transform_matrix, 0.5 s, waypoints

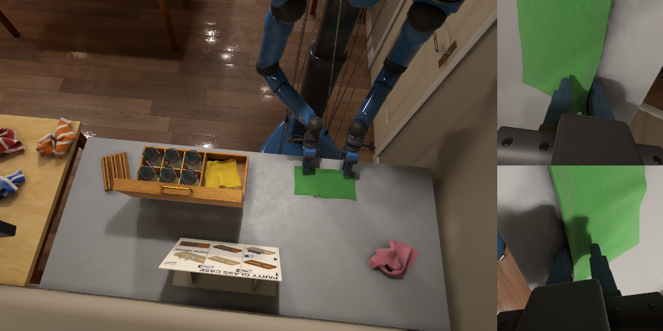R 356 -53 843, 50 -1 -86, 86 0 50, 26. L 358 131 844, 50 0 -87, -87 1 -50, 26. Base. Camera 965 -260 2255, -39 -4 -92, -9 100 0
right matrix: 0.007 0.865 0.503 0.356 1.000 -0.004 -0.008 -0.053 -0.005 0.503 -0.865 0.843; gripper: 0.026
left matrix: -0.005 -0.865 0.501 0.358 -1.000 0.006 0.000 0.131 -0.003 -0.501 -0.865 0.844; gripper: 0.026
base: 0.000 0.000 0.000

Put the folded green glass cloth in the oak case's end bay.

right matrix: 0.044 0.874 0.484 0.338 0.999 -0.044 -0.012 -0.051 0.011 0.484 -0.875 0.878
left matrix: 0.021 -0.868 0.496 0.341 -1.000 -0.024 0.001 0.134 0.011 -0.496 -0.868 0.883
